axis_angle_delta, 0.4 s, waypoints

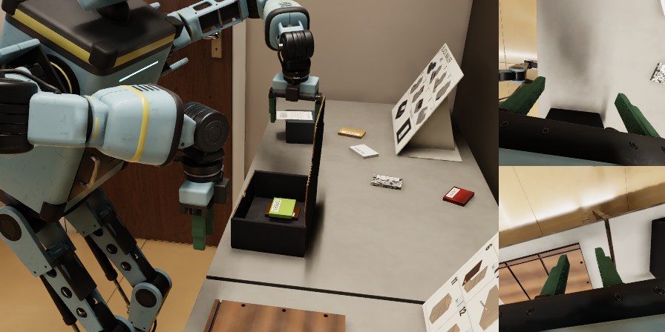R 428 -279 144, -1 0 -100, -11 99 0, 40. L 453 281 172, -1 16 -99, 100 2 -1, 106. Base. Camera 762 -1033 669, -28 86 -43, 95 32 1

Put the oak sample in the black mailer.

right position: 0.0 0.0 0.0
left position: 4.5 13.5 0.5; rotation: 0.89 -0.03 -0.45 6.9; gripper: 10.8
base: 0.0 0.0 0.0
